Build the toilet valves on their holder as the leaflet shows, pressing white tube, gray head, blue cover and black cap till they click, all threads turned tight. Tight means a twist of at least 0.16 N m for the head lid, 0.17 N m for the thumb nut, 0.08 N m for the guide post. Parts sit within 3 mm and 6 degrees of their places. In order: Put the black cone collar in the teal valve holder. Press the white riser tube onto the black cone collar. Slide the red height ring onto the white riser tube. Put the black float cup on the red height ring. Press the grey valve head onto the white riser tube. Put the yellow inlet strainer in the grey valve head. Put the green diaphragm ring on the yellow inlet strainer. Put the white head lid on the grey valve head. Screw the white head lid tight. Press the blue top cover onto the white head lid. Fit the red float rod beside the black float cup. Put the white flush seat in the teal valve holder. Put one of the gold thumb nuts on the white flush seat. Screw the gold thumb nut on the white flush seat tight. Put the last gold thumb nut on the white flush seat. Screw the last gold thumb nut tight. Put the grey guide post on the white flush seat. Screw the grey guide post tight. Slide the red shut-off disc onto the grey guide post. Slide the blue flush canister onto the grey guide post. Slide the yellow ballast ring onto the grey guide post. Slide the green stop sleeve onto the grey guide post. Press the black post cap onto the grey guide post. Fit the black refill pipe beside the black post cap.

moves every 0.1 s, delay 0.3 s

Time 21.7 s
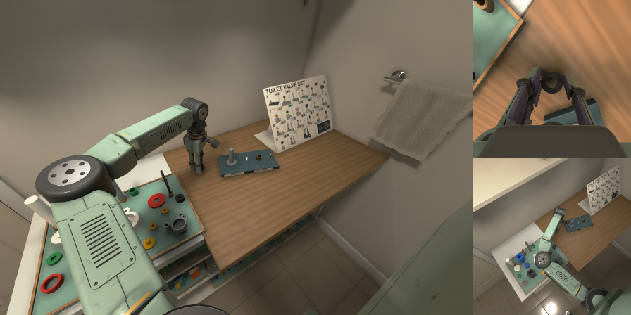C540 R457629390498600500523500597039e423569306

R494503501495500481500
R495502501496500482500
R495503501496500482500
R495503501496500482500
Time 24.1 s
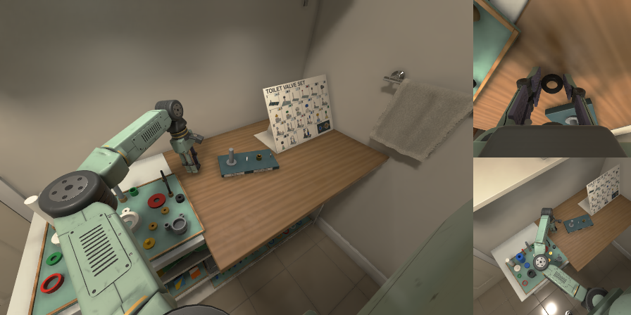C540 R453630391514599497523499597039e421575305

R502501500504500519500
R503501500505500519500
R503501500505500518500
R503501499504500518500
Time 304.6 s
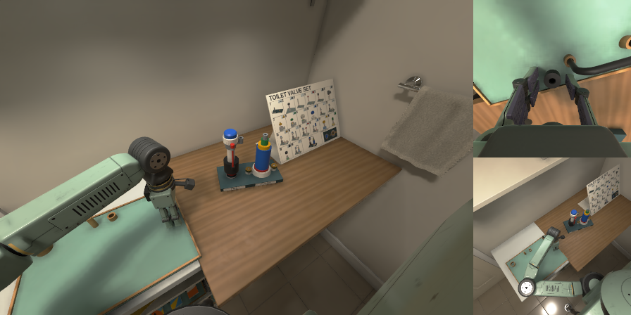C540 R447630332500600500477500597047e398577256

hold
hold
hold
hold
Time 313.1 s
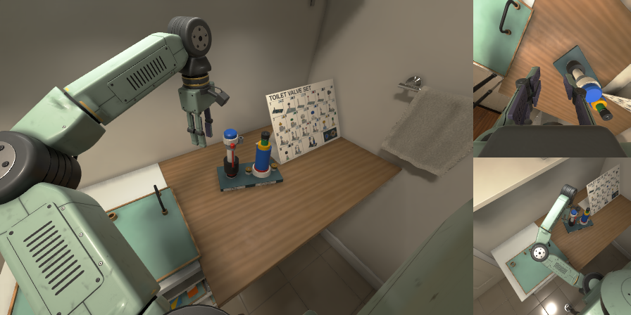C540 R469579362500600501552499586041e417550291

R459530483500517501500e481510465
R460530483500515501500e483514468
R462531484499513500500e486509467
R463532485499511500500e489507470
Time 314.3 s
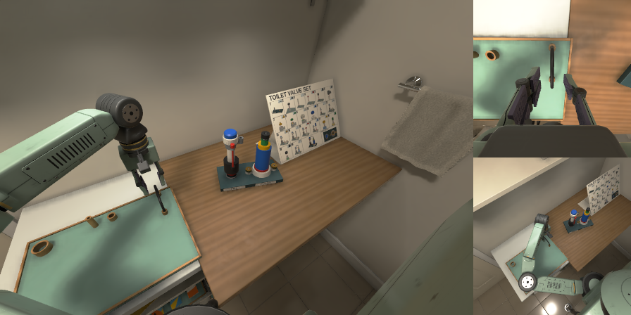C540 R431609346500600500585500552041e402562262

R500512501
R500517501
R500518500
R500516500
R500512500
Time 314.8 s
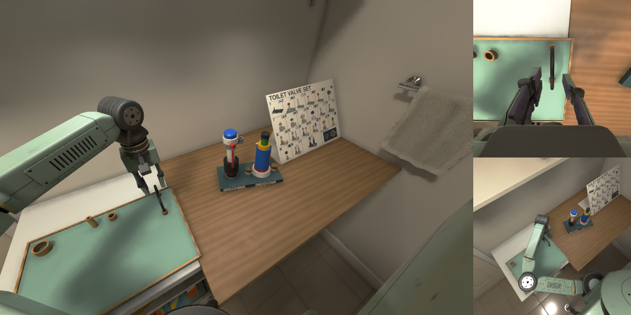C540 R431613346500600500585500552029e401564262

hold
R500502500
hold
hold
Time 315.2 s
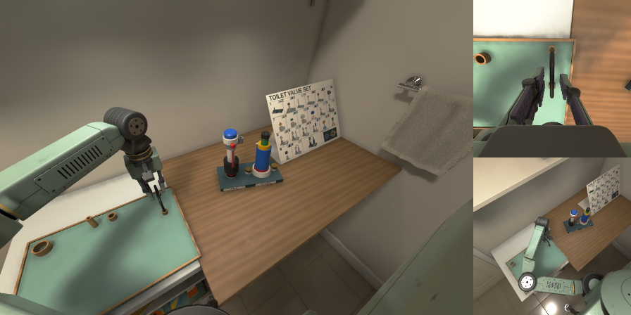C540 R431618346500600500585500552027e401566262

R500500500500500500479
hold
hold
hold
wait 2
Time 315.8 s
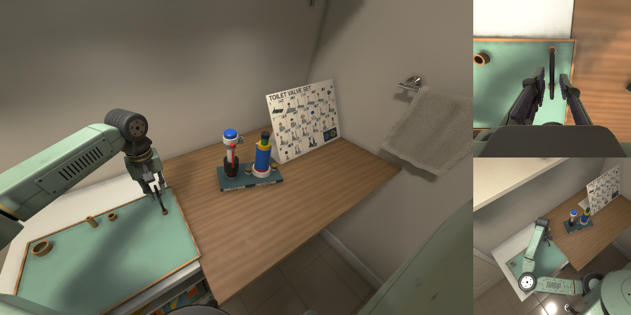C540 R431619346500600500585500552020e401566262

hold
hold
R500495500
R500487500
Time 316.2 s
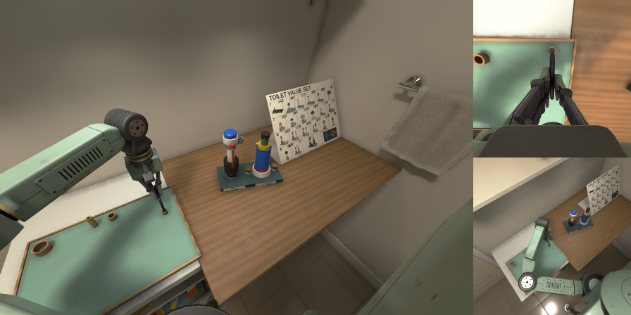C540 R431619346500600500585500552006e401566262

R502477501
R507471503500499500500
R517468506500496500500
R529468508500492500500
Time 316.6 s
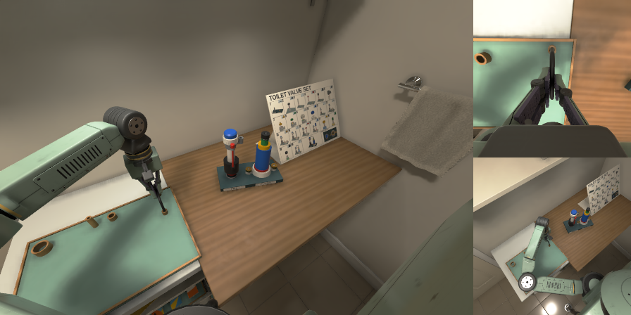C540 R431615346500600500585500552006e401564262

R539469508500489500500
R544471507500486500500
R546473505500484500500
R548473504500482500500
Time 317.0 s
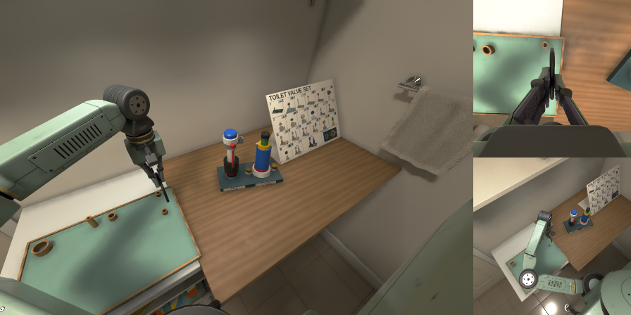C540 R440602349500600500581500559006e405555269

R547474502500481500500
R547474502500481500500e518485524
R548473502500480499500e519489527
R547474504500479499500e521494531
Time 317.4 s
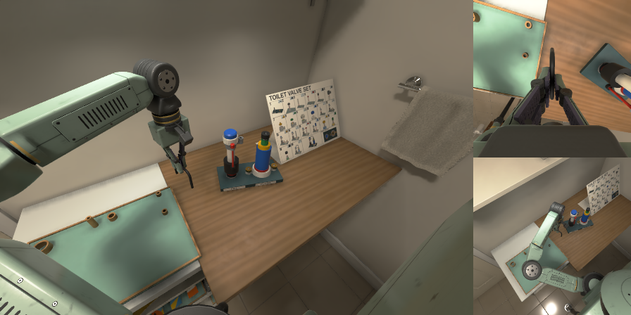C540 R460590351499600500565500576006e413544277

R547474506500478500500e525490530
R547475508500478500500e528493533
R547476513500477500500e533488531
R545478518500478499500e535491532
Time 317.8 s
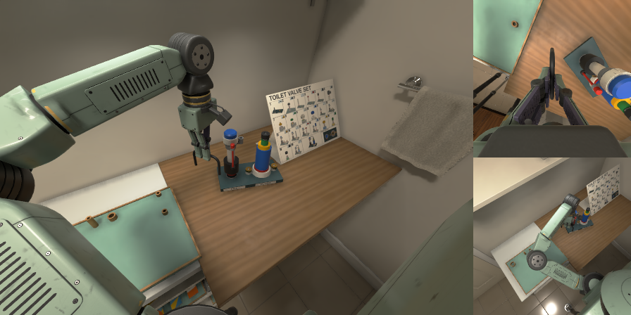C540 R479579352499600500540500592006e422540289

R542479524501479499500e539493533
R539480530501481500500e543492530
R534483536501483500500
R530485541501486500500
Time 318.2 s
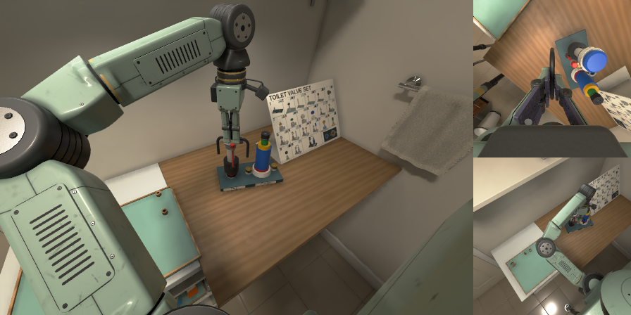C540 R499569358500600500509500600006e437536303

R523492541501489500500
R516501537501492500500
R509511527
R503517514501498500500
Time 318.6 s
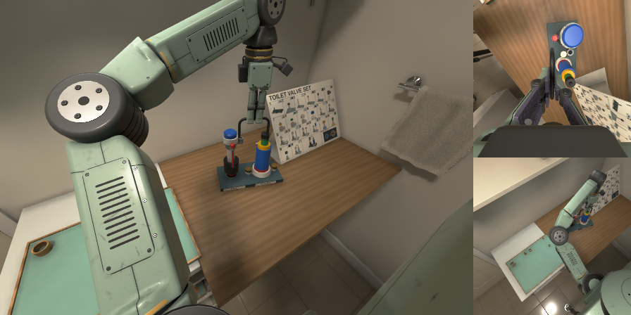C540 R513562374500600499486501599006e457534314

R500516504
R499508501
hold
hold
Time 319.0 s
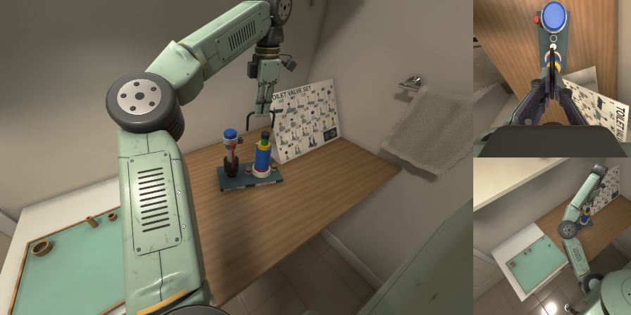C540 R516567383499600499479500598006e462537318

hold
R494501499
R489502498
R487502498
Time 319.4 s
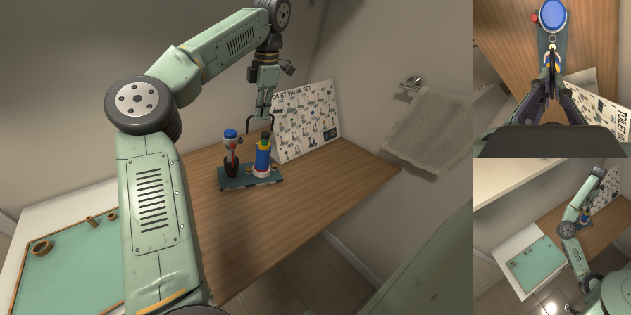C540 R516568383500600500480500598006e461537318

R490501498500500499500
R494501499
R497502500
R500505500
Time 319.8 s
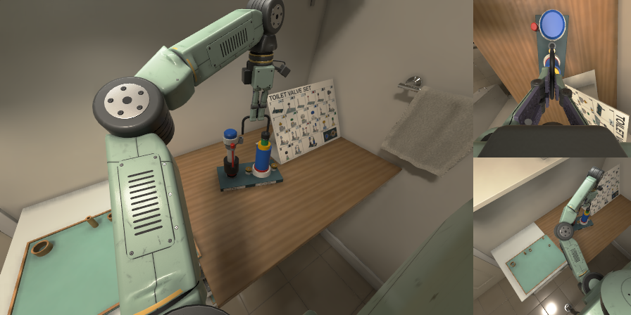C540 R512568382500600500480500598006e457537316

R501508500
R500506500
hold
hold
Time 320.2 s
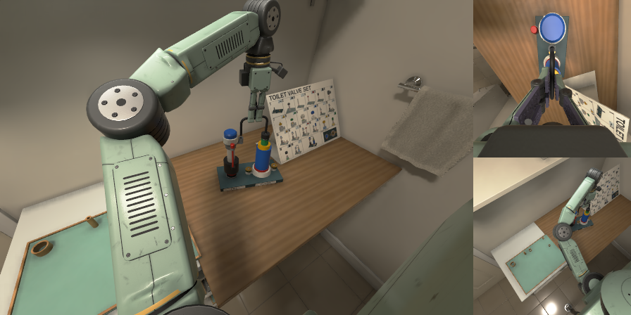C540 R511570382500600500480500598006e456538316

hold
R500503500
R500505500
R500504500
hold
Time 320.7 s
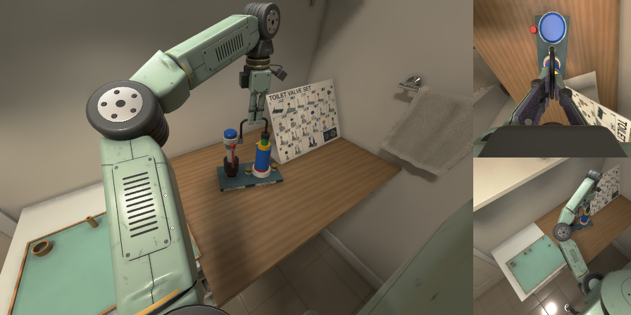C540 R511571382500600500480500598006e455538316

R500500500
hold
R500501500
R500504500
R500507500
R500507500
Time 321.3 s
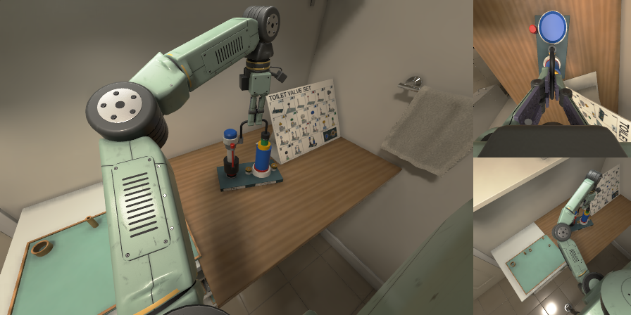C540 R511572382500600500480500598006e455539316

R500506500
hold
hold
R500500500
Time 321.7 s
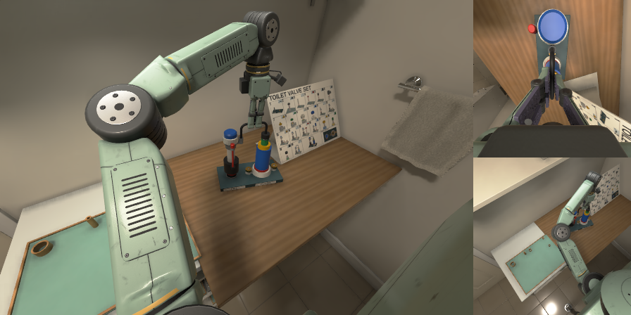C540 R511575382500600500480500598006e454540317

hold
R500500500500500500523
hold
hold
hold
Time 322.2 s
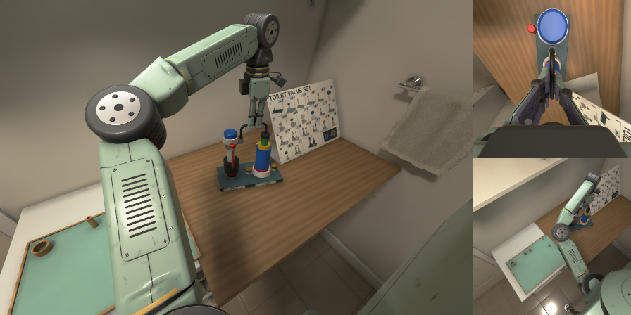C540 R511575382500600500480500598007e454540317

hold
hold
R500499500
R500491500
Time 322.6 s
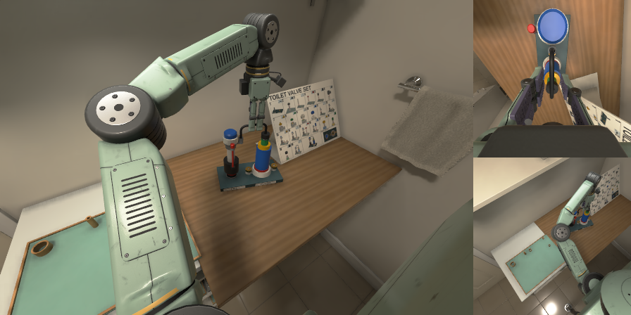C540 R511575382500600500480500598029e454540317

R500481499
R500476494
R499478486
R498487471
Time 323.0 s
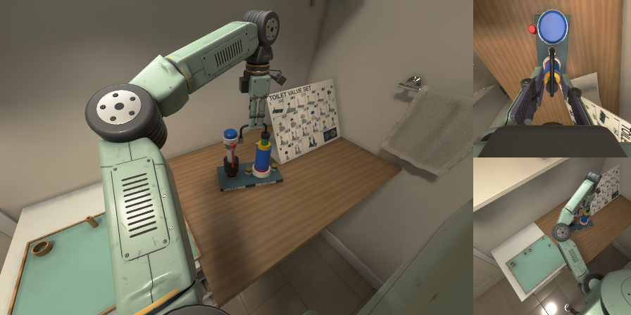C540 R511572382500600500480500598029e455538316

R497495457e472501485
R496499448e466505483
R496500448
R497500457
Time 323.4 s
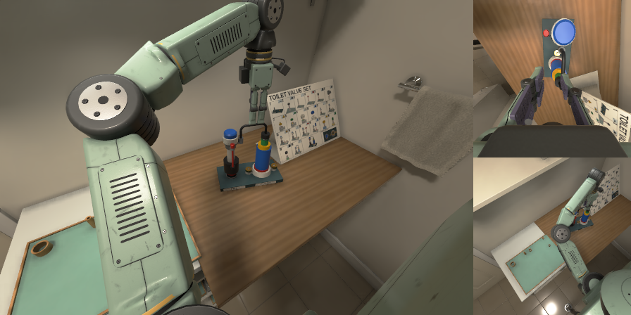C540 R511565371500600501480499598029e449535311

R498500470
R499501485
R500500495
hold
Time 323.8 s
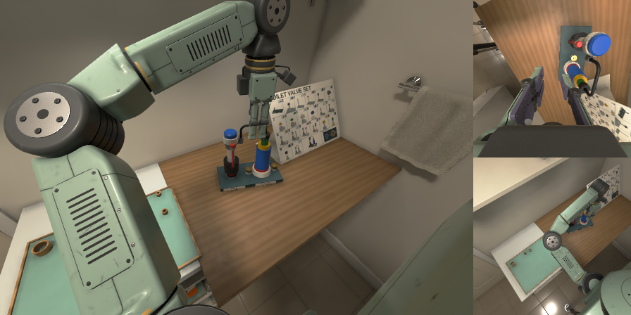C540 R509565353500600501480499598029e439535304

hold
hold
hold
hold
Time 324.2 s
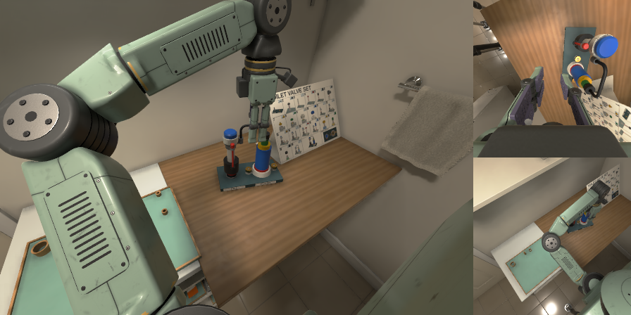C540 R509565352500600500480500598029e439535304

hold
hold
hold
hold
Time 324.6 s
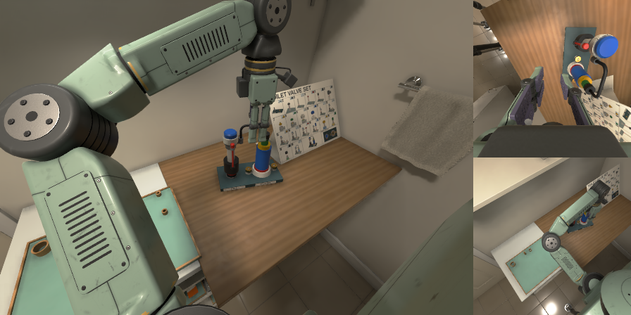C540 R509565352500600500480500598029e439535304

hold
hold
